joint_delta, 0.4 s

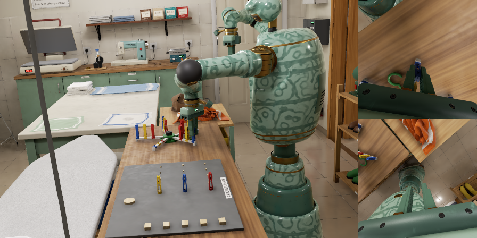R joints 131 45 -91 130 -92 113 -132, 299 -159 329, 0 0 -100, 0 -100 0, 21. L joints 102 60 -119 130 101 -84 81, 344 255 62, 0 1 -100, 26 97 1, 12. Torso joints 369. Base. Camera -371 1798 598, 44 -86 -27, -90 -44 -7

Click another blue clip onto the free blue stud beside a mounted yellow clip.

R499500500501500500500500 L493500499499487506500488 B500500500
